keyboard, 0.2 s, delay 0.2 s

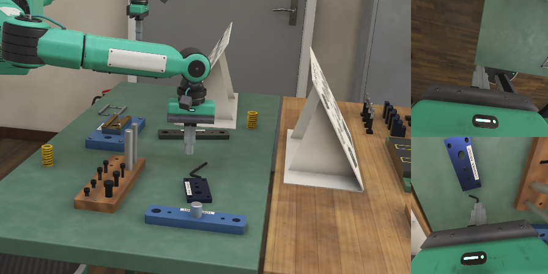R -13 509 1333, 0 100 0, -100 0 -5, 0. L -229 400 2200, 0 100 0, -14 0 -99, 0. Base. Camera 582, 2 34 94, 100 -5 0

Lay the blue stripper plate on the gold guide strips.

R> d6 s24 q1 z39
